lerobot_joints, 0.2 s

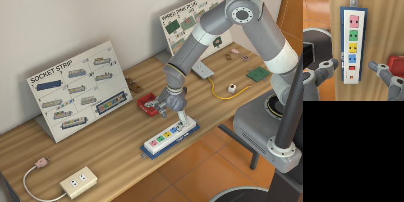R joints -61 28 -23 129 16 28 9, 385 265 109, 5 0 -100, 100 8 5, 68, tips 0 -47 176, 30 125 157, 0 45 178, -30 125 157. Torso joints 811. Base. Camera -527 1008 1318, 60 -42 -68, -58 -82 0
{"j1.pos": -61.4, "j2.pos": 28.3, "j3.pos": -23.3, "j4.pos": 129.0, "j5.pos": 15.6, "j6.pos": 27.6, "j7.pos": 8.5, "grip.pos": 45, "thumb_x.pos": 0.0, "thumb_y.pos": -46.6, "thumb_z.pos": 175.9, "index_x.pos": 30.3, "index_y.pos": 124.8, "index_z.pos": 157.0, "middle_x.pos": 0.0, "middle_y.pos": 44.5, "middle_z.pos": 178.3, "ring_x.pos": -30.3, "ring_y.pos": 124.7, "ring_z.pos": 156.9, "t1.pos": 811.0, "forward.pos": 0.0, "left.pos": 0.0, "turn_left.pos": 0.0}

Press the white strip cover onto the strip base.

{"j1.pos": -62.2, "j2.pos": 27.7, "j3.pos": -24.0, "j4.pos": 128.8, "j5.pos": 14.5, "j6.pos": 28.8, "j7.pos": 9.1, "grip.pos": 44, "thumb_x.pos": 0.0, "thumb_y.pos": -46.4, "thumb_z.pos": 176.0, "index_x.pos": 30.3, "index_y.pos": 124.3, "index_z.pos": 157.7, "middle_x.pos": 0.0, "middle_y.pos": 44.4, "middle_z.pos": 178.4, "ring_x.pos": -30.3, "ring_y.pos": 125.7, "ring_z.pos": 156.2, "t1.pos": 810.9, "forward.pos": 0.0, "left.pos": 0.0, "turn_left.pos": 0.0}
